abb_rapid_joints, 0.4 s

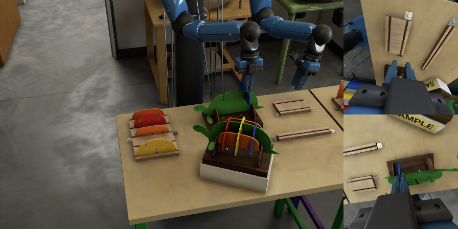R joints -38 23 84 -6 -99 37, 507 86 175, 17 0 -98, 0 -100 0, 3. L joints 20 12 93 15 -110 74, 483 307 142, 0 -26 -97, 100 0 0, 22. Torso joints 832. Base. Camera 1673 -422 1017, -78 14 -61, 19 98 -2
T_ROB_R: MoveAbsJ [-37.8,23.1,84.1,-6.2,-99.1,36.6], vmax, fine, tool0;
T_ROB_R: g_MoveTo 3.0;
T_ROB_L: MoveAbsJ [20.2,12.3,93.0,14.8,-110.0,74.1], vmax, fine, tool0;
T_ROB_L: g_MoveTo 22.2;
Set_torso [832.0];
Set_base [0.0,0.0,0.0];

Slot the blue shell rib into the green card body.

T_ROB_R: MoveAbsJ [-37.9,22.0,78.7,-6.1,-92.6,37.4], vmax, fine, tool0;
T_ROB_R: g_MoveTo 0.0;
